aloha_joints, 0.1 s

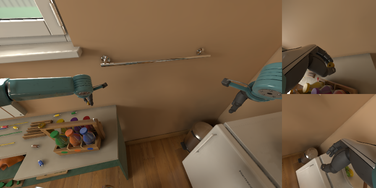R joints 102 64 -98 122 56 -92 97, 468 -336 292, 0 0 -100, 77 -64 0, 40, tips 15 20 124, 21 74 126, 4 74 125. L joints 89 57 -103 108 46 -88 114, 495 360 184, 2 1 -100, -58 -82 -2, 18, tips 15 -29 124, 22 -61 125, 4 -63 125. Torso joints 379. Base. Camera 127 12 640, 72 10 -69, 14 -99 0
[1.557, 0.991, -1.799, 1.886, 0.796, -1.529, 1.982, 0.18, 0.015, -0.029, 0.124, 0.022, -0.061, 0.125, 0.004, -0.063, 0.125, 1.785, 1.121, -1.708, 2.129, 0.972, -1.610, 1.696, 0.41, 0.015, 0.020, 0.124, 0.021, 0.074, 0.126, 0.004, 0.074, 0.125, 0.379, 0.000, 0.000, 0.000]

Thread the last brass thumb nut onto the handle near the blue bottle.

[1.632, 1.054, -1.757, 1.935, 0.850, -1.511, 1.794, 0.03, 0.016, -0.044, 0.120, 0.021, -0.052, 0.122, 0.005, -0.057, 0.123, 1.785, 1.120, -1.709, 2.128, 0.971, -1.610, 1.696, 0.42, 0.015, 0.019, 0.124, 0.021, 0.075, 0.125, 0.004, 0.075, 0.125, 0.379, 0.000, 0.000, 0.000]
